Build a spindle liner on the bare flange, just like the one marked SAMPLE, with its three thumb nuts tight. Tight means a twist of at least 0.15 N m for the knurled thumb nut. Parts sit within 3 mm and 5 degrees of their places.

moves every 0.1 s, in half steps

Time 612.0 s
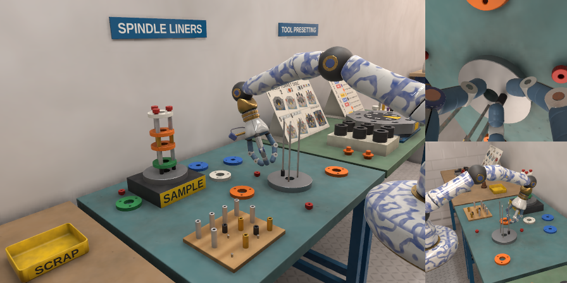C517 R539597502528590468515529595026t500479647i518511646m482511647e585516476

R448496442498464520500
R449494440498466520500e494480478
R450496439498466517500e494484478
R456496440498466517500
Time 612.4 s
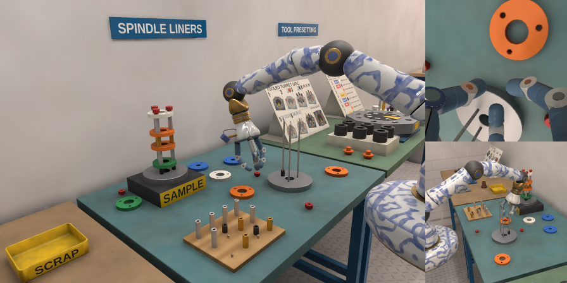C517 R529597490524594474486530594026t500479647i518511646m482511647e583512471

R459496438498464517500
R465496437500464516500
R472496436500464516500
R475496434500464516500
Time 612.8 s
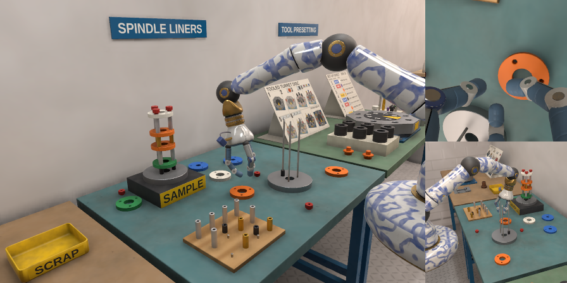C517 R521596476519596479459527587026t500479647i518511646m482511647e582508465

R480496433502464515500
R483496431502464515500
R487496431501464513500
R493496428503462512500
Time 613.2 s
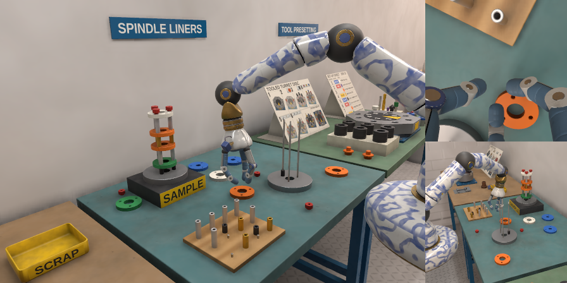C517 R517596462513598485435520573026t500479647i518511646m482511647e582502459

R497496428503462512500
R502494425503462512500
R507496424504464511500
R510496422506464510500
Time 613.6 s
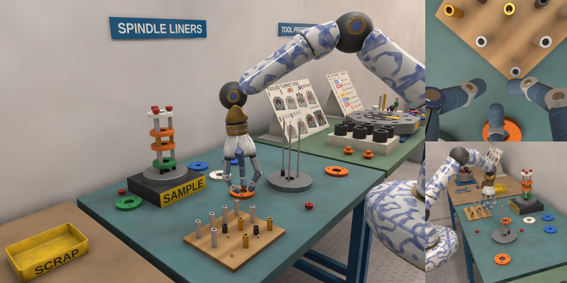C517 R517595447508599491416512552026t500479647i518511646m482511647e585496452

R515498422505462509500
R515500422505462509500
R516506424505462509500
R516516428504466507500
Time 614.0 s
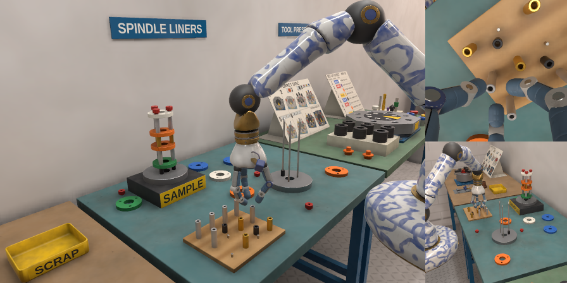C517 R520595430503600497404504528026t500479647i518511646m482511647e587491445

R512524437504470507500
R509534456503480505500
R505538474502488503500
R503538489e483516503
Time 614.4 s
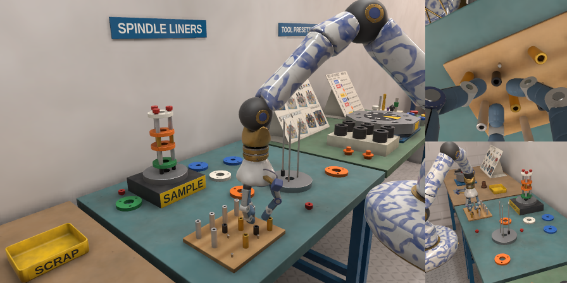C517 R522602421500600500401500512026t500479647i518511646m482511647e585491441

R501532497500498500500
R501530502
R501526502
hold
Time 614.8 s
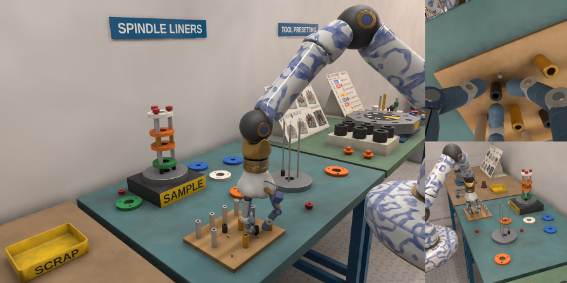C517 R522609420500600500401500511026t500479647i518511646m482511647e582494442

R500504500
hold
hold
R500500500t500504500i498498500m503498500
Rt500505500i496497500m505497500
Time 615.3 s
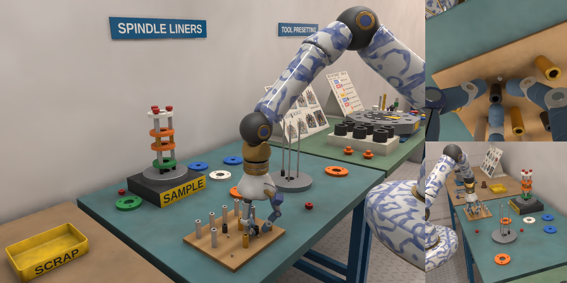C517 R522609420500600500401500511023t500481647i517510647m483510647e581495442

Rt500505500
R501500502t500505500i496498500m505497500
Rt500505500i496498500m505497500
Rt500505500i496498500m505497500
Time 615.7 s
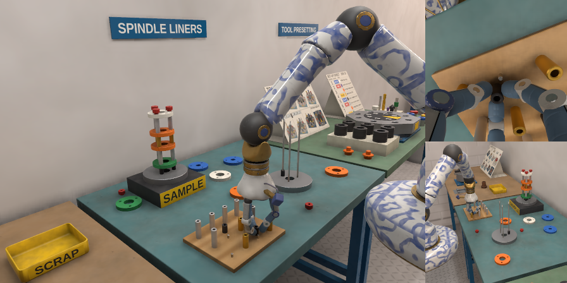C517 R522609421500600500401500511012t500487647i513508647m488507647e581495442

Rt500505500i496497500m505497499
Rt500502499i497498499m504497498
R500498500t500505497i494496496m507496495
R500492500i494497496
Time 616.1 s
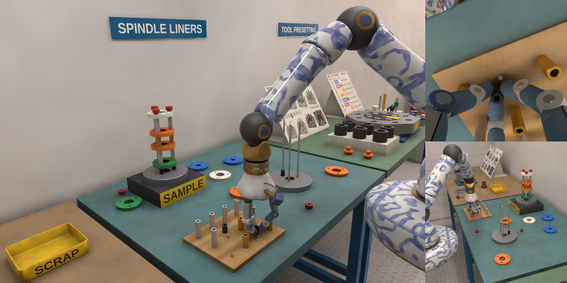C517 R522609421500600500401500511010t500488647i512507647m490506647e581495442

R500482500
R500474500m506497497
R502470503
R508456518500498500500
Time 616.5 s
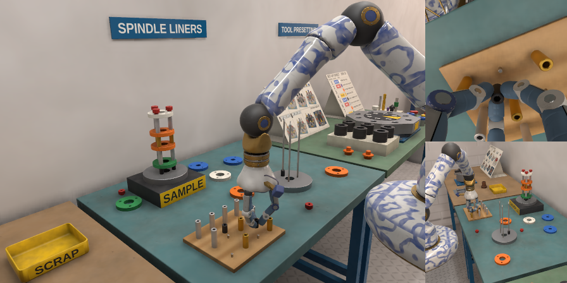C517 R522603421500600500401500511010t500488647i512507646m489506647e584492442

R517442534500496500500
R525430550500494500500
R531428565499492498500
R536430574499492498500
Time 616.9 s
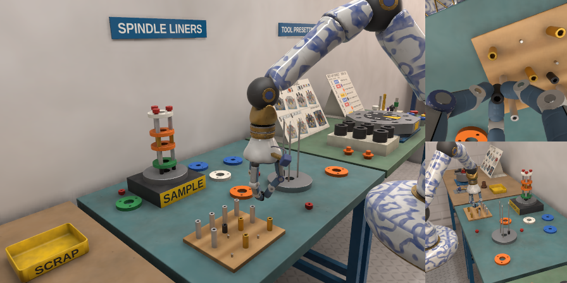C517 R528589432500600499400500506009t500488647i512507646m489506647e595485445

R538434577499490498500
R541438578501490497500
R541440582501490497500
R541440582500490500500
